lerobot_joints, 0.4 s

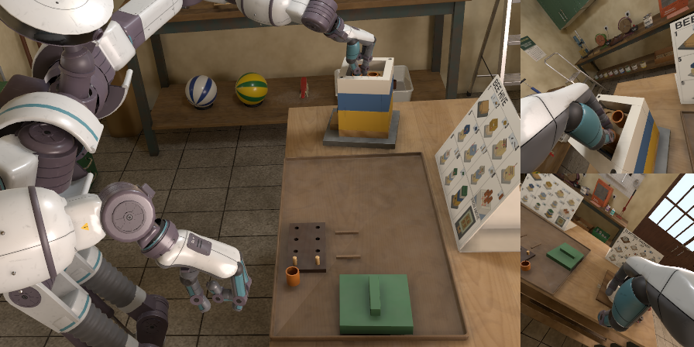R joints 88 122 -63 141 81 -53 37, 396 -499 281, -1 0 -100, 99 -13 -1, 21, tips 21 29 153, 23 86 155, 9 55 93. L joints 131 62 -115 99 57 -66 76, 807 447 223, 7 3 -100, -86 -50 -7, 0, tips 21 -43 154, 26 -62 154, 9 -56 79. Torso joints 486. Base. Camera 516 -1236 1054, -3 82 -57, 99 -4 -10
{"right_j1.pos": 88.1, "right_j2.pos": 121.8, "right_j3.pos": -62.8, "right_j4.pos": 141.2, "right_j5.pos": 81.5, "right_j6.pos": -53.5, "right_j7.pos": 37.0, "right_grip.pos": 17, "right_thumb_x.pos": 20.8, "right_thumb_y.pos": 29.4, "right_thumb_z.pos": 153.0, "right_index_x.pos": 22.6, "right_index_y.pos": 86.4, "right_index_z.pos": 154.6, "right_middle_x.pos": 8.9, "right_middle_y.pos": 54.8, "right_middle_z.pos": 92.9, "left_j1.pos": 131.0, "left_j2.pos": 62.2, "left_j3.pos": -114.6, "left_j4.pos": 99.0, "left_j5.pos": 57.3, "left_j6.pos": -66.0, "left_j7.pos": 76.4, "left_grip.pos": 0, "left_thumb_x.pos": 21.4, "left_thumb_y.pos": -43.2, "left_thumb_z.pos": 153.6, "left_index_x.pos": 25.9, "left_index_y.pos": -62.1, "left_index_z.pos": 154.3, "left_middle_x.pos": 8.7, "left_middle_y.pos": -55.7, "left_middle_z.pos": 78.9, "t1.pos": 486.5, "forward.pos": 0.0, "left.pos": 0.0, "turn_left.pos": 0.0}

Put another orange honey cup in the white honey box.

{"right_j1.pos": 88.1, "right_j2.pos": 121.8, "right_j3.pos": -62.7, "right_j4.pos": 141.2, "right_j5.pos": 81.5, "right_j6.pos": -53.5, "right_j7.pos": 37.0, "right_grip.pos": 17, "right_thumb_x.pos": 20.9, "right_thumb_y.pos": 29.1, "right_thumb_z.pos": 153.1, "right_index_x.pos": 22.6, "right_index_y.pos": 86.2, "right_index_z.pos": 154.5, "right_middle_x.pos": 8.9, "right_middle_y.pos": 54.9, "right_middle_z.pos": 93.1, "left_j1.pos": 131.0, "left_j2.pos": 62.1, "left_j3.pos": -114.6, "left_j4.pos": 99.0, "left_j5.pos": 57.3, "left_j6.pos": -66.0, "left_j7.pos": 76.4, "left_grip.pos": 5, "left_thumb_x.pos": 21.3, "left_thumb_y.pos": -37.6, "left_thumb_z.pos": 152.6, "left_index_x.pos": 23.9, "left_index_y.pos": -75.0, "left_index_z.pos": 155.3, "left_middle_x.pos": 8.7, "left_middle_y.pos": -55.2, "left_middle_z.pos": 84.4, "t1.pos": 486.5, "forward.pos": 0.2, "left.pos": 0.0, "turn_left.pos": 0.0}
